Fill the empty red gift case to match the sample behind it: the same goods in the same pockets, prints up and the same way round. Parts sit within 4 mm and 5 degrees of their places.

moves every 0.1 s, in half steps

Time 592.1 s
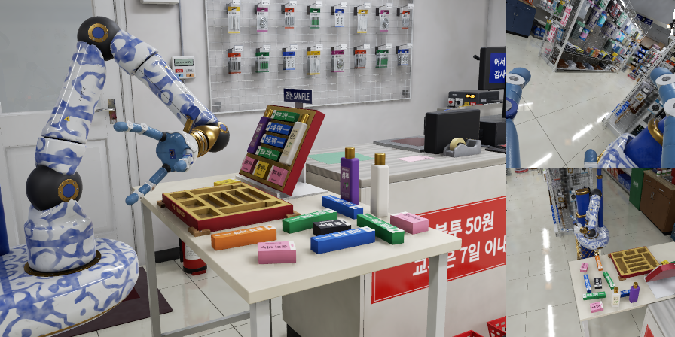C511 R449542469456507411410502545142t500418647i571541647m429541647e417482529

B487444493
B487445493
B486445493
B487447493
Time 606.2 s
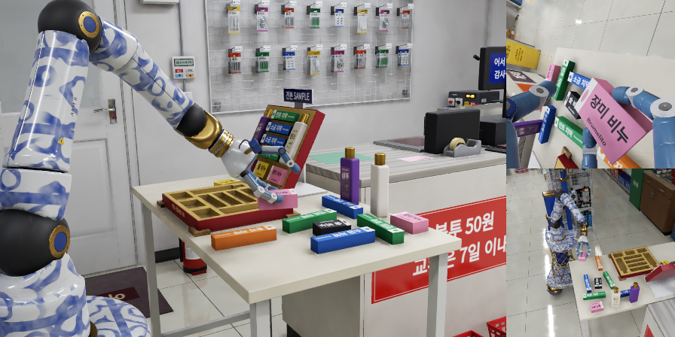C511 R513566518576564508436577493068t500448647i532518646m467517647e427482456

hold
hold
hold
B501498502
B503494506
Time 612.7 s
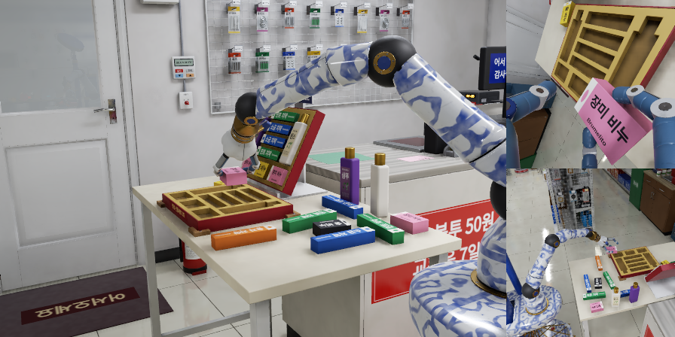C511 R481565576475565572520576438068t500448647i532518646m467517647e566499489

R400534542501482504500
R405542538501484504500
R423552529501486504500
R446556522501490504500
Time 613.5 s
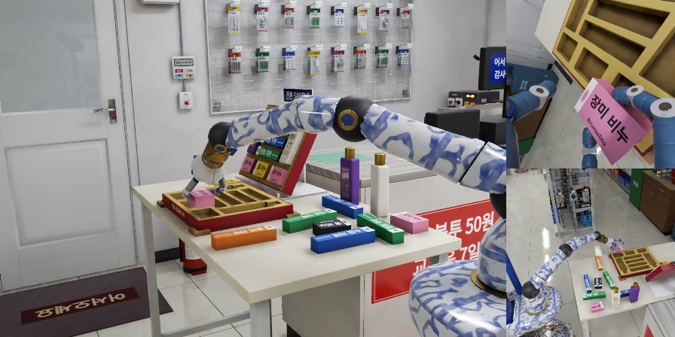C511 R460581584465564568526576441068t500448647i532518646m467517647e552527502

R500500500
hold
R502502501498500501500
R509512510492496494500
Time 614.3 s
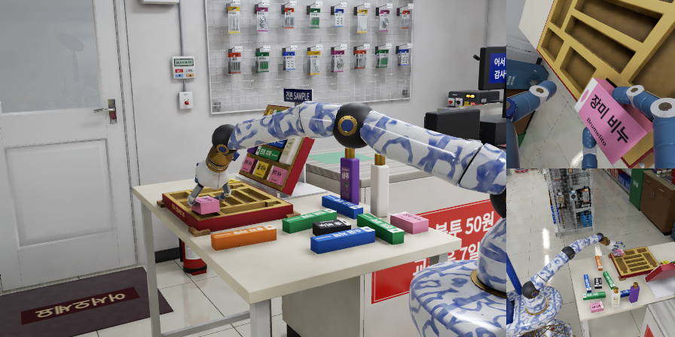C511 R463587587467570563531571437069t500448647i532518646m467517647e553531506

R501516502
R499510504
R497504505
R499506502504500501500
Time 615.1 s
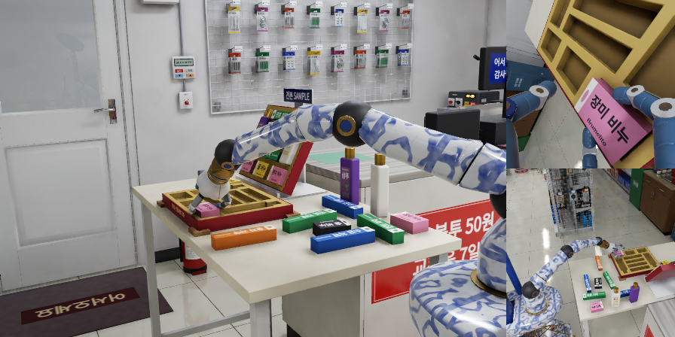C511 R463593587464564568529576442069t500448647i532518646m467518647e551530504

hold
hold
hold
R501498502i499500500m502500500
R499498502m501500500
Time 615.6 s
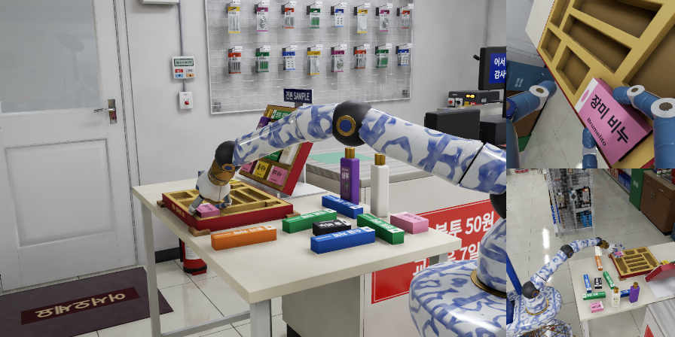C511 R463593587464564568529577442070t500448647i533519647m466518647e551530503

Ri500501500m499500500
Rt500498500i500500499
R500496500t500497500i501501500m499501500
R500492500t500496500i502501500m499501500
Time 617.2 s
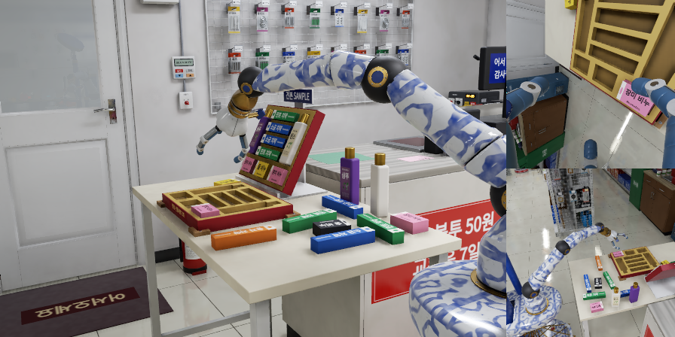C511 R478550589460571558497562422105t500439647i552530646m448530646e568508506

R591420511456536536500
R598430513453540539500
R606440513452544541500
R610448513450546542500
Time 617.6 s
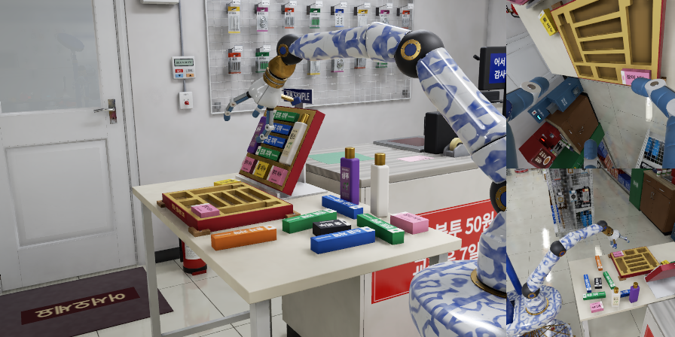C511 R499536591454575547457527414105t500439647i552530646m448530646e585496507

R608458514449546540500
R608466514449546540500
R610474513447548540500
R608480514447546540500
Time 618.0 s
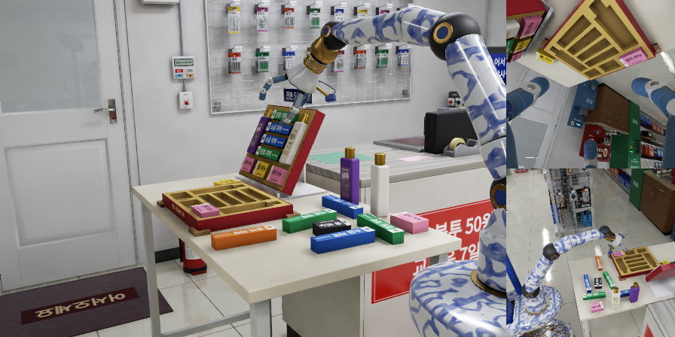C511 R522529594445575536429480433105t500439647i552530646m448530646e602489505

R606488515447546540500
R606492515445544539500
R604498513445540539500
R600504514445538539500
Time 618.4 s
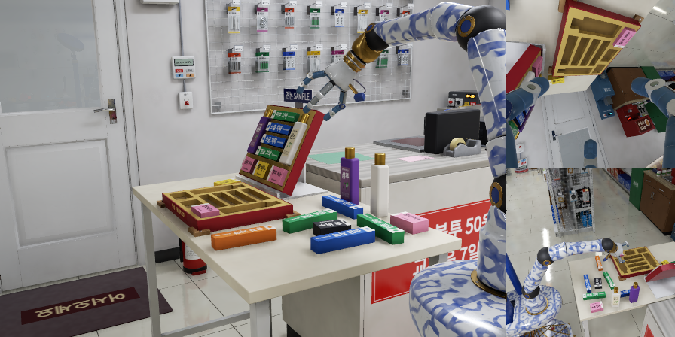C511 R542527596435570528424443468105t500439647i552530646m448530646e615486503

R598508515443536540500
R598514513441532540500
R591520513440526538500
R589522513438524537500
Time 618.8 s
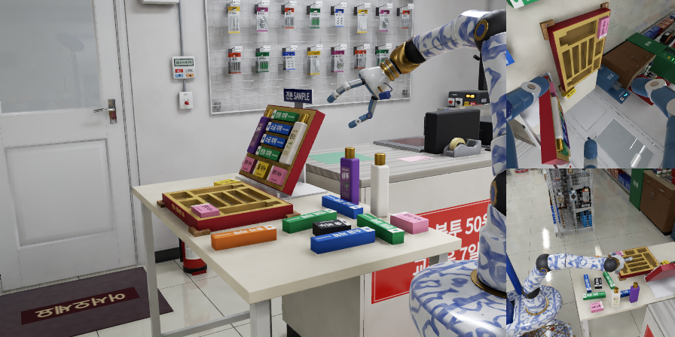C511 R564530598420557517446419521105t500439647i552530646m448530646e625488506

R587528514435520536500
R582532511435518536500
R579538512437514533500
R576542511436510531500
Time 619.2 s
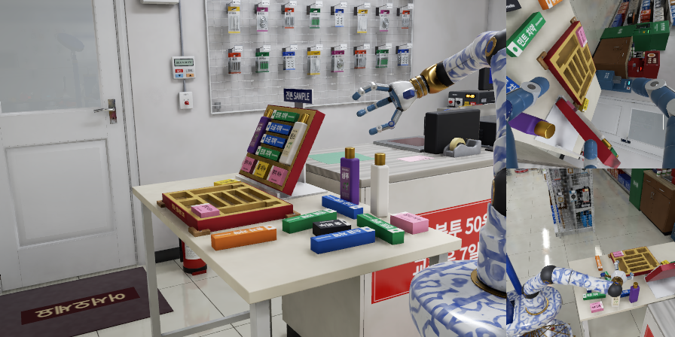C511 R581536600409540505472429564105t500439647i552530646m448530646e636496516

R572550510434504530500
R567556507434502530500
R563566509433498528500
R559576508435494525500
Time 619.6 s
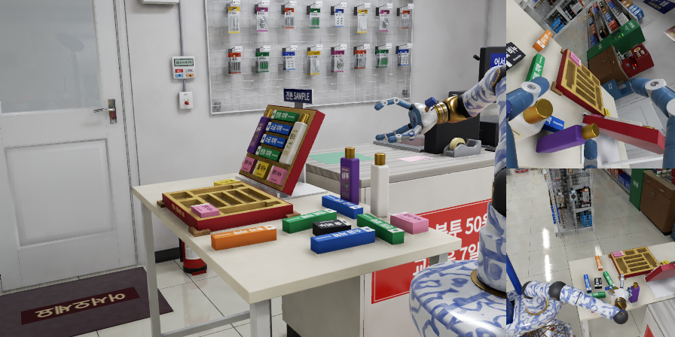C511 R595548601402519491484464592105t500439647i552530646m447530646e646513527

R548594507438492522500
R537606504443490519500
R519604501460492514500
R504590499477494507500
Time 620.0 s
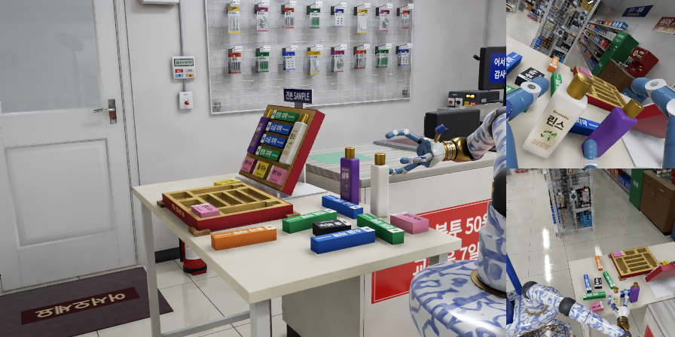C511 R601569602402501481481497598105t500439647i552530646m447530646e650538537

R497564497488496503500
R495542497
R496520499
hold
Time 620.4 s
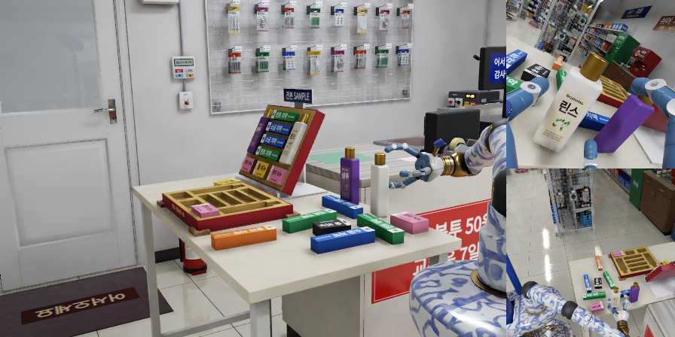C511 R601577601402500480480500598105t500439647i552530646m447530646e649547539

R498500501
hold
R498502499500502500500
R485512492500504500500
R473522485500506500500e496468495
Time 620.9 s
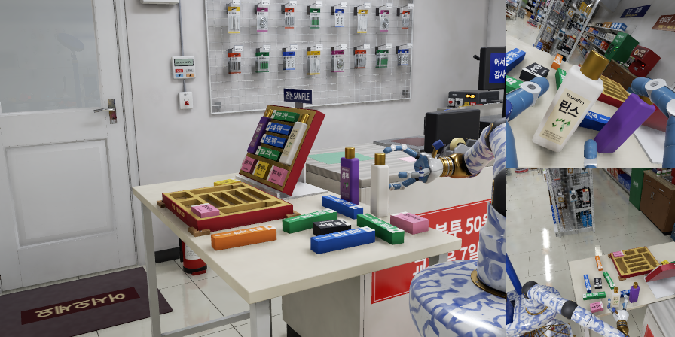C511 R599578601402500481481500598105t500439647i552530646m447530646e650545539

R471526486499508498500
R474524489499506498500
R479518494
R482512497
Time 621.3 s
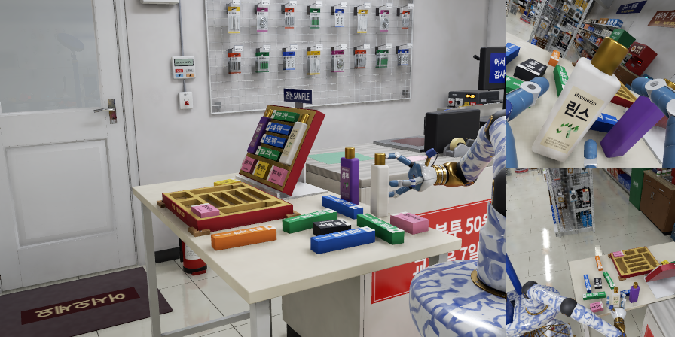C511 R593583598401500485485500599105t500439647i552530646m447530646e649541539

R489506499
hold
hold
R502500499t500510500i491494500m509495500
Rt500526500i484490501m516491501
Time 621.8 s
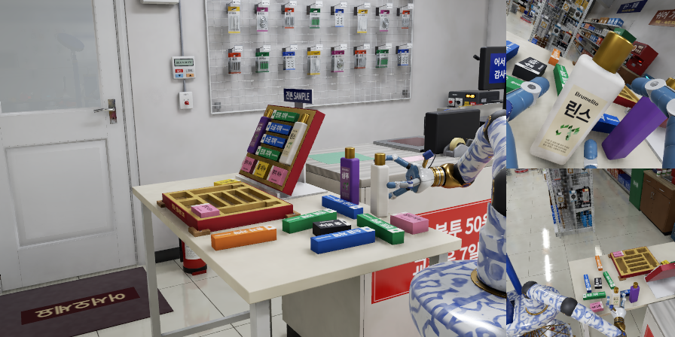C511 R592584598401500485485500599102t500441647i551529646m449530646e648541539

Rt500515504i492495504m508496504
Rt500512504i493496504m507496504
Rt500508504i493495503m507495503
Rt500511503i493495503m509494502
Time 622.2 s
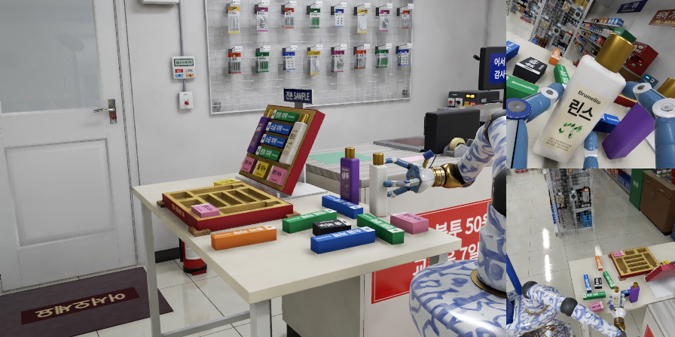C511 R592584598401500485485500599076t500457651i541525650m459524650e648541539

Rt500514502i493494503m509494502
Rt500516500i492492502m509493502
Ri491489501m510490501
Rt500514499m509489500
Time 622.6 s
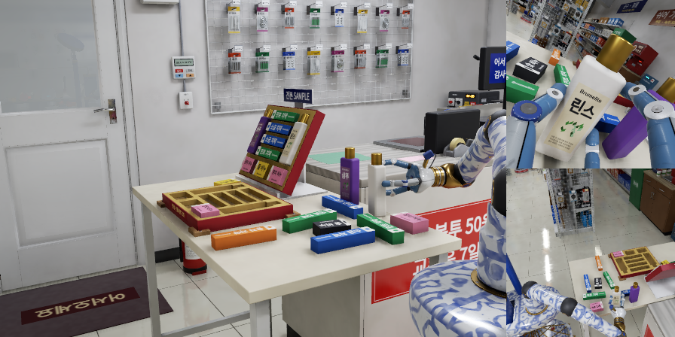C511 R592584598401500485485500599073t500459654i539525654m462525653e648541539

hold
hold
R500484500
R499466498
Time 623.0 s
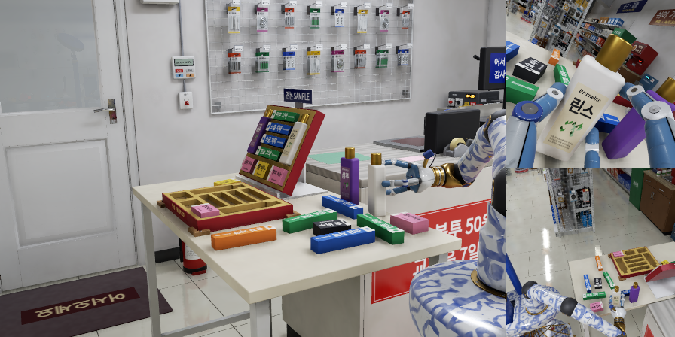C511 R592583598401501485485500599071t500458655i538525654m463524653e648540539

R502446491
R504432478
R511430447
R519440417
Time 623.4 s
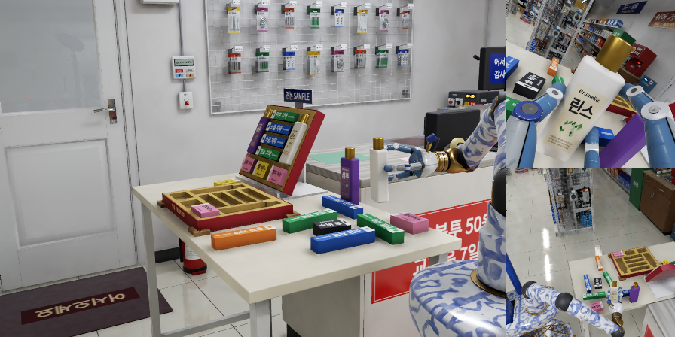C511 R593571592401501486486500599071t500458655i537524654m463524653e650526533

R522458406
R522478412
R518490432
R512496455
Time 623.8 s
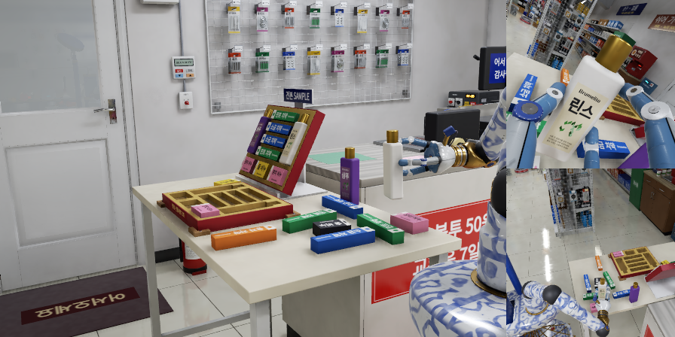C511 R597565574401501486486500599071t500458655i537524654m463523653e654511522

R506500477
hold
hold
hold
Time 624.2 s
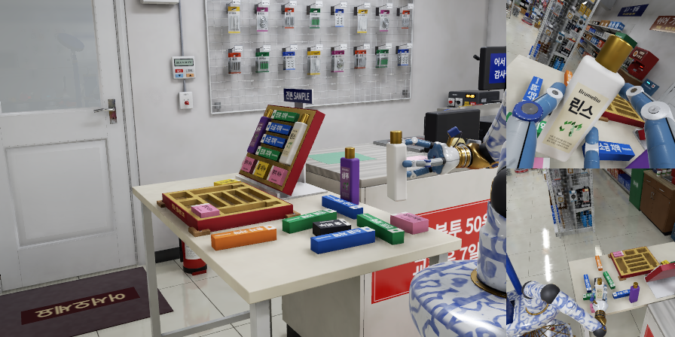C511 R598565571401501485485500599071t500458655i537524654m463523653e654510521

hold
B505507500
B514519499
B522531497
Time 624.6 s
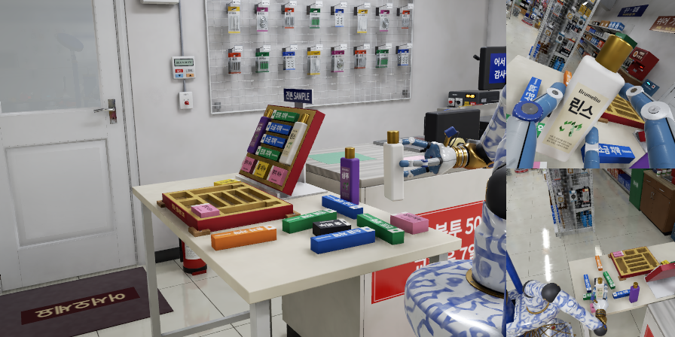C511 R594565572401501485485500599071t500458655i537524654m463523653e650510521

B527539496
B530543496
B530542497
B526537497
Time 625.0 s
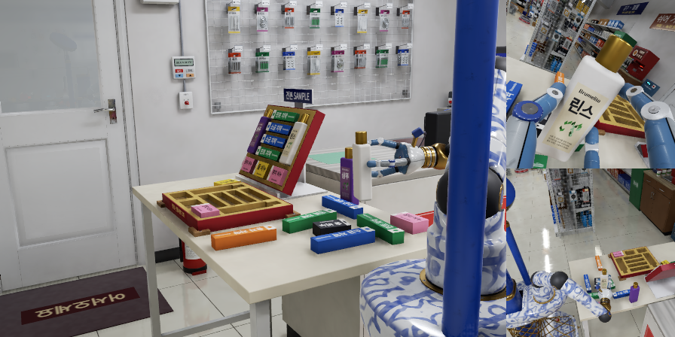C511 R574565575401501486486500599071t500458655i537524654m463523653e629510524

R502498499499500502500 B519527497
B510514499
hold
hold
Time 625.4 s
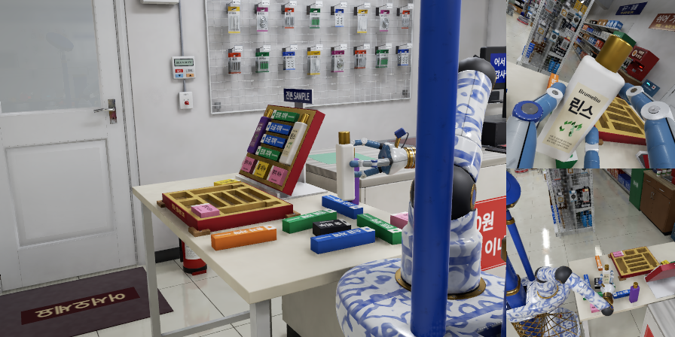C511 R566565577401500486486500599071t500458655i537524654m463523653e621510526

hold
hold
hold
R494506502510500497500
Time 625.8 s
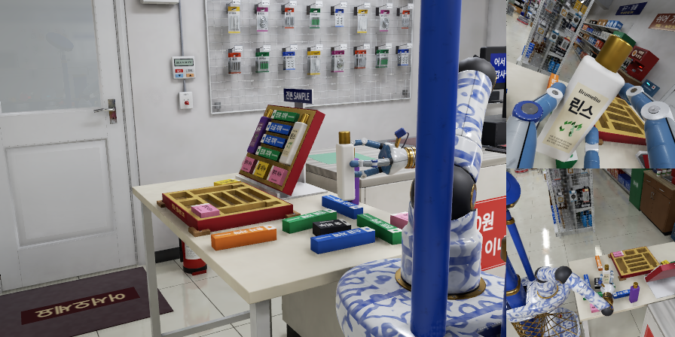C511 R566565577401500486486500599071t500458655i537524654m463523653e621510526

R485514505523500493500
R473514506541498489500
R463512509556496485500
R457510511565492480500
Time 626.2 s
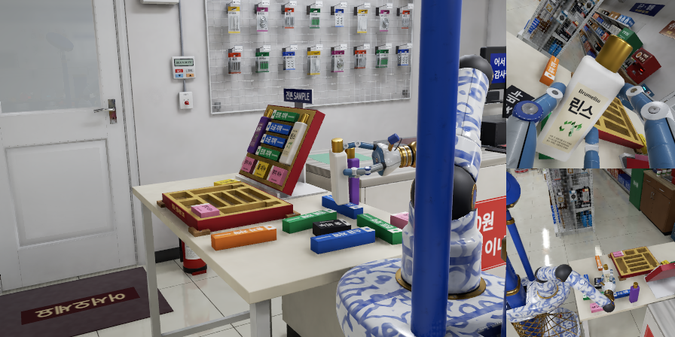C511 R560568579402512486484473595071t500458655i537524654m464523653e618508525

R455506510569488479500
R454504512571484478500
R452504513571480478500
R454504512569476479500
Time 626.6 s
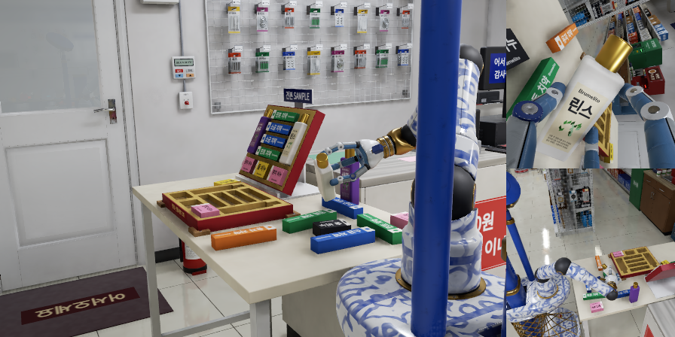C511 R550571581407535487466433566070t500457655i537524654m464523654e611502523

R453502510566474477500
R451500511564470478500
R453502510562466477500
R451502511562462477500
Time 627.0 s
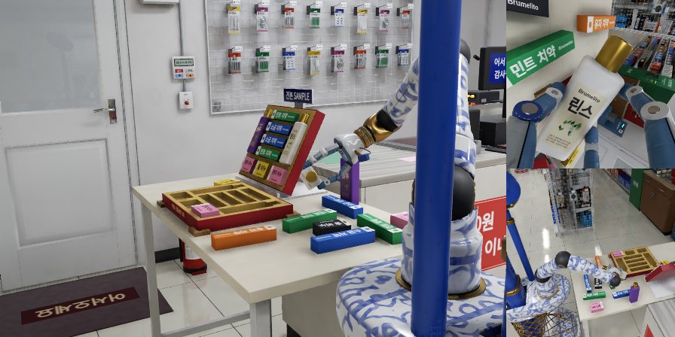C511 R541573584418556488443420518070t500457655i537524654m464522654e604498522

R451502511560458477500
R454504512556454476500
R454504512553452475500
R451504511551450476500
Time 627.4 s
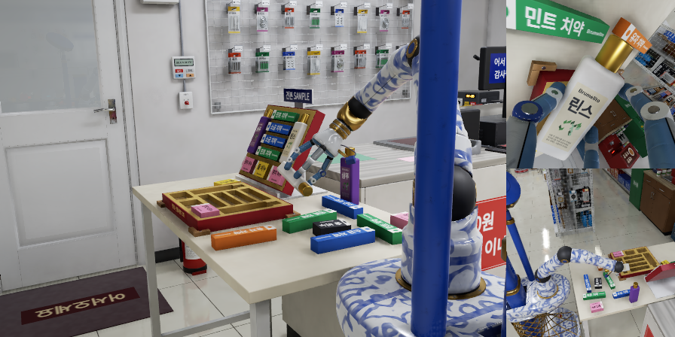C511 R531574587433574490433435464070t500457655i537524654m464522654e595496522

R451502511549448474500
R452504513544444474500
R453506510540442475500
R453506510537442476500
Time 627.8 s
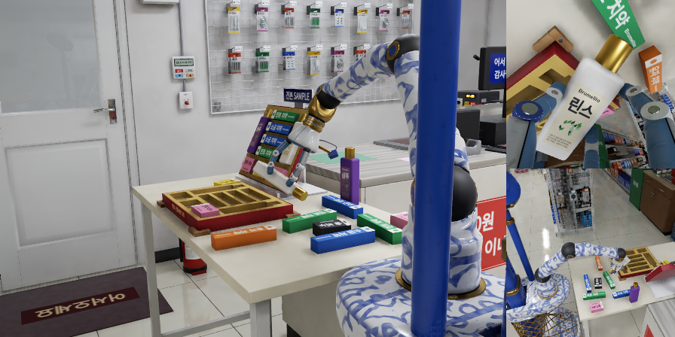C511 R521576590453588492449466421070t500457655i537524654m465523654e584497525

R451506511534438475500
R451508511531436472500
R451510511527436473500
R451512511523434472500
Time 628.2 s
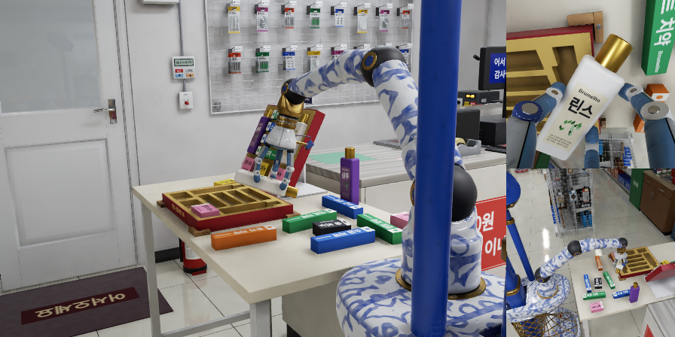C511 R510578593475597496490493401070t500457655i537524654m465523654e571503529

R453516510517434474500
R457518509513440475500
R464522507510450478500
R475524506505464484500
